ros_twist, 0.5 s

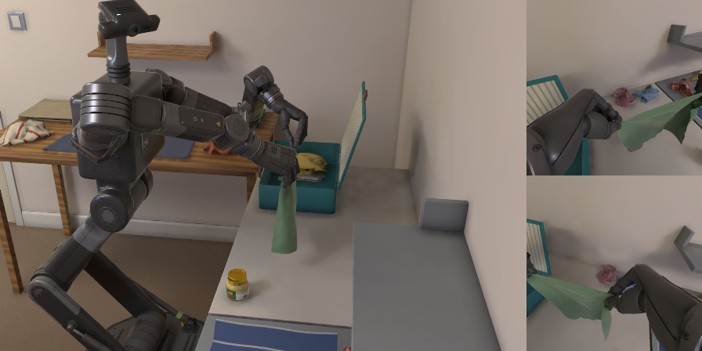R 497 -163 313, 9 50 -86, 100 -3 9, 0, tips 16 41 125, 21 51 126, 8 50 126, -12 47 121, -28 49 109. L 496 48 312, 9 -49 -87, -100 -4 -8, 0, tips 15 -42 124, 21 -52 126, 3 -45 124, -13 -47 122, -28 -49 109. Base. Camera 648 -1471 951, -14 89 -44, 99 16 0

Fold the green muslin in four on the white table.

right_twist: {linear: {x: -0.001, y: -0.002, z: -0.002}, angular: {x: -0.01, y: 0.02, z: 0.00}}
right_gripper: {position: 0.000}
right_thumb: {thumb_x: 0.000, thumb_y: 0.000, thumb_z: 0.000}
right_index: {index_x: 0.000, index_y: 0.000, index_z: 0.000}
right_middle: {middle_x: 0.000, middle_y: 0.000, middle_z: 0.000}
right_ring: {ring_x: 0.000, ring_y: 0.000, ring_z: 0.000}
right_little: {little_x: 0.000, little_y: 0.000, little_z: 0.000}
left_twist: {linear: {x: 0.001, y: -0.001, z: 0.000}, angular: {x: 0.00, y: 0.00, z: 0.00}}
left_gripper: {position: 0.000}
left_thumb: {thumb_x: 0.000, thumb_y: 0.000, thumb_z: 0.000}
left_index: {index_x: 0.000, index_y: 0.000, index_z: 0.000}
left_middle: {middle_x: 0.000, middle_y: 0.000, middle_z: 0.000}
left_ring: {ring_x: 0.000, ring_y: 0.000, ring_z: 0.000}
left_little: {little_x: 0.000, little_y: 0.000, little_z: 0.000}
cmd_vel: {linear: {x: 0.000, y: 0.000}, angular: {z: 0.000}}
